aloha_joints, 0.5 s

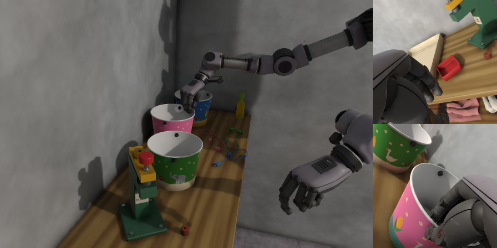R joints 52 23 39 54 -67 -61, 687 -417 135, 13 9 -99, 80 58 16, 0, tips 15 42 124, 21 54 125, 5 51 125, -12 42 56, -28 39 52. L joints 20 8 102 6 -76 3, 598 317 193, 16 1 -99, -99 -3 -16, 26, tips 15 -27 124, 22 -68 125, 5 -67 125, -11 -40 66, -27 -38 59. Torso joints 536. Base. Camera 958 794 627, -19 -89 -41, -98 19 4
[0.351, 0.140, 1.782, 0.108, -1.327, 0.052, 0.27, 0.015, -0.027, 0.124, 0.022, -0.068, 0.125, 0.005, -0.067, 0.125, -0.011, -0.040, 0.066, -0.027, -0.038, 0.059, 0.903, 0.406, 0.675, 0.935, -1.164, -1.069, 0.00, 0.015, 0.042, 0.124, 0.021, 0.054, 0.125, 0.005, 0.051, 0.125, -0.012, 0.042, 0.056, -0.028, 0.039, 0.052, 0.536, 0.000, 0.000, 0.000]

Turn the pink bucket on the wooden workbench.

[0.351, 0.140, 1.782, 0.108, -1.327, 0.052, 0.27, 0.015, -0.027, 0.124, 0.022, -0.069, 0.125, 0.005, -0.067, 0.125, -0.012, -0.040, 0.065, -0.027, -0.038, 0.059, 0.901, 0.405, 0.679, 0.932, -1.165, -1.065, 0.00, 0.015, 0.039, 0.124, 0.021, 0.056, 0.125, 0.005, 0.053, 0.125, -0.012, 0.042, 0.056, -0.027, 0.039, 0.052, 0.536, 0.000, 0.000, 0.000]
